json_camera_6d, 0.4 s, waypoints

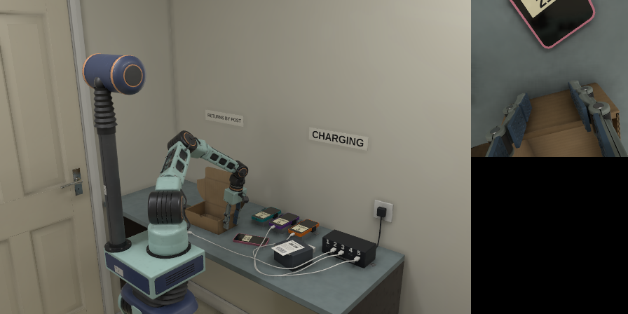R -21 312 2057, -13 91 39, -65 22 -73, 56. Base. Camera 938, -1 -96 -29
{"arm": {"position": [-0.021, 0.312, 2.057], "rotation": [0.751, 0.344, -0.563, -0.647, 0.219, -0.730], "gripper": 0.056}, "base": [0.000, 0.000, 0.000]}

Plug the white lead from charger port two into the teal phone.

{"arm": {"position": [-0.032, 0.309, 2.067], "rotation": [0.751, 0.346, -0.563, -0.648, 0.220, -0.729], "gripper": 0.056}, "base": [0.000, 0.000, 0.000]}
